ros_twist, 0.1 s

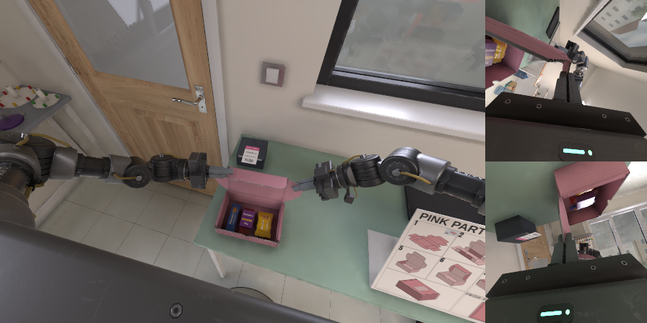R 502 -62 1026, -8 79 -61, -100 -3 9, 2. L 469 153 1071, 19 -98 -5, 30 1 96, 2. Base. Camera 121 19 1621, 58 15 -80, 25 -97 0

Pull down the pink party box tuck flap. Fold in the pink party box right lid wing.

right_twist: {linear: {x: 0.000, y: 0.000, z: 0.000}, angular: {x: 0.00, y: 0.00, z: 0.00}}
right_gripper: {position: 0.000}
left_twist: {linear: {x: 0.003, y: -0.004, z: -0.046}, angular: {x: 0.05, y: -1.53, z: -0.03}}
left_gripper: {position: 0.000}
cmd_vel: {linear: {x: 0.000, y: 0.000}, angular: {z: 0.00}}
